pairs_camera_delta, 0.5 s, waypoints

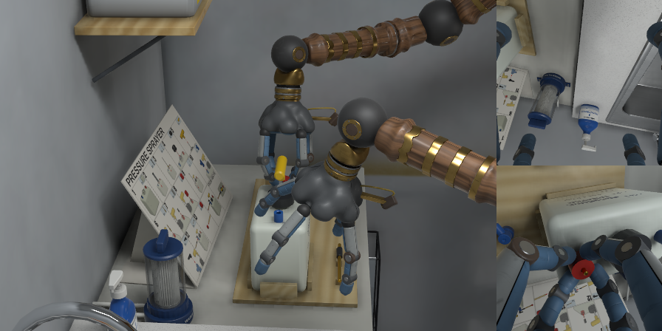R 81 32 1871, -4 99 15, -84 5 -53, 22, tips 0 -19 176, 20 -6 177, 7 22 178, -20 6 176. L 99 147 1504, -31 77 56, 67 59 -45, 195, tips 0 110 179, 110 0 179, 0 -110 179, -110 0 179. Base. Camera 1084, -3 -89 -45

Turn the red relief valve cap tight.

R: position x=+0 y=-2 z=-1 rotation rx=+0.4 ry=+17.2 rz=+9.4 grip=-17 thumb thumb_x=+0 thumb_y=+16 thumb_z=-10 index index_x=-26 index_y=+14 index_z=-17 middle middle_x=-14 middle_y=-33 middle_z=-22 ring ring_x=+27 ring_y=-15 ring_z=-18 | L: position x=+0 y=+0 z=-1 index index_x=+0 index_y=+0 index_z=+0 ring ring_x=+0 ring_y=+0 ring_z=+0 | base forward=+0 left=+0 turn_left=+0.0
